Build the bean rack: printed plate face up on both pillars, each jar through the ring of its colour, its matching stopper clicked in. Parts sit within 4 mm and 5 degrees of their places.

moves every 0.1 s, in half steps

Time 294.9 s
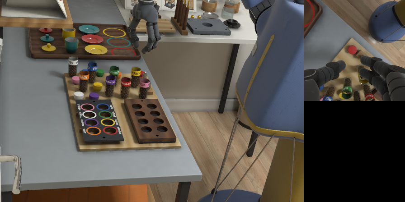C529 R519695713505600497580494440029t500471677i515522678m485522678e555569811

R522532466497476498500t500507498i500492498m500492498
R522534469498476499500t500503500i500499500m500499500
R519536474498476499500t500506498i500496499m500496499
R513534478498478499500t500515495i500491497m500491497
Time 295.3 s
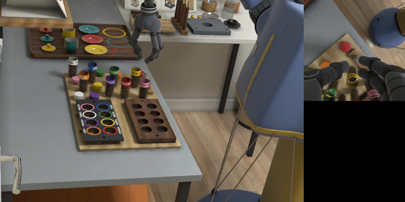C529 R523703707507600497589493455017t500478675i515518677m485518677e549572805

R509528487498482499500t500501500i500501500m500501500
R506518492500486500500t500496502i500505501m500505501
R505508496
hold
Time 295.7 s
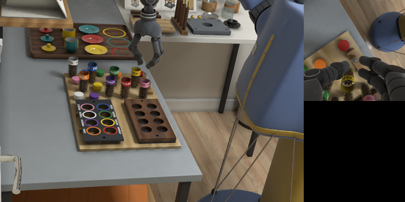C529 R523707706507600498592492462019t500478676i515520678m485520678e545574803

hold
R501498498
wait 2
R502496497
R503496495
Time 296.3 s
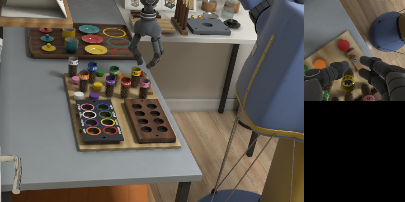C529 R523707706507600497592492462021t500478676i515521678m485521678e545574803

hold
hold
hold
R501522498e488514499
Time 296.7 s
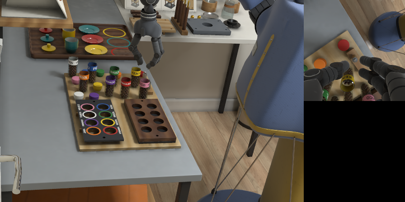C529 R523707705507600497592492462021t500478676i515521678m485521678e545574802

R501546496e476526495
R501556496e470532494
R501548498t500504500i500497500m500497500e475530497
R503530500t500505500i500496500m500496500e483522503
